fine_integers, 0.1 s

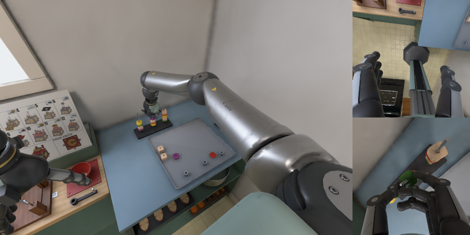R 787 -283 136, 35 -10 -93, -66 -74 -17, 0, tips 0 -28 146, 23 14 147, 0 -15 123, -23 -20 110. L 390 133 365, 0 0 -100, 0 -100 0, 126, tips 0 76 145, 23 -74 147, 0 -74 147, -23 -74 147. Base. Head -32 42. Camera 128 -44 729, 63 -39 -67, -53 -85 0
78665,-28254,13581,-28349,11262,-5681,0,0,-2794,14576,2303,1439,14681,0,-1504,12308,-2303,-2038,11001,38955,13333,36466,31415,15,-30,12610,0,7574,14486,2303,-7402,14656,0,-7403,14656,-2303,-7403,14656,0,0,0,-5543,7282

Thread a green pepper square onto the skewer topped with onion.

78502,-28380,12192,-28338,11248,-5713,0,0,-2588,14541,2303,1100,14583,0,-1523,12286,-2303,-2034,11030,38944,13334,36467,31421,15,-29,12610,0,7574,14486,2303,-7403,14656,0,-7403,14656,-2303,-7403,14656,1,1,-2,-5537,7285
